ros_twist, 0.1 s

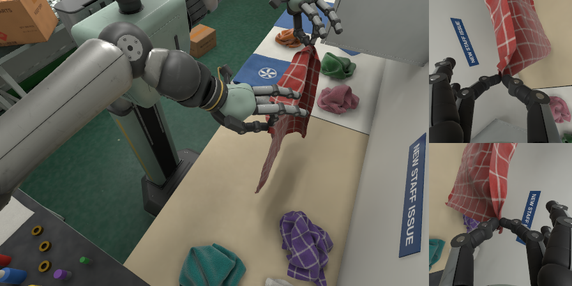R 516 -129 1206, 57 47 -67, 58 34 74, 0, tips 0 -11 144, 23 78 145, 0 5 144, -23 78 145. L 514 183 1232, 56 -45 -70, -54 44 -72, 0, tips 0 11 144, 23 -77 145, 0 -6 144, -23 -77 145. Base. Camera 590 -463 1592, -32 49 -81, 87 49 -4

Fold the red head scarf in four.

right_twist: {linear: {x: -0.025, y: 0.004, z: 0.055}, angular: {x: -0.24, y: -0.06, z: 0.17}}
right_gripper: {position: 0.000}
right_thumb: {thumb_x: 0.000, thumb_y: 0.000, thumb_z: 0.000}
right_index: {index_x: 0.000, index_y: 0.000, index_z: 0.000}
right_middle: {middle_x: 0.000, middle_y: 0.000, middle_z: 0.000}
right_ring: {ring_x: 0.000, ring_y: 0.000, ring_z: 0.000}
left_twist: {linear: {x: -0.031, y: 0.046, z: -0.040}, angular: {x: 0.07, y: 0.03, z: -0.03}}
left_gripper: {position: 0.000}
left_thumb: {thumb_x: 0.000, thumb_y: 0.000, thumb_z: 0.000}
left_index: {index_x: 0.000, index_y: 0.000, index_z: 0.000}
left_middle: {middle_x: 0.000, middle_y: 0.000, middle_z: 0.000}
left_ring: {ring_x: 0.000, ring_y: 0.000, ring_z: 0.000}
cmd_vel: {linear: {x: 0.000, y: 0.000}, angular: {z: 0.00}}
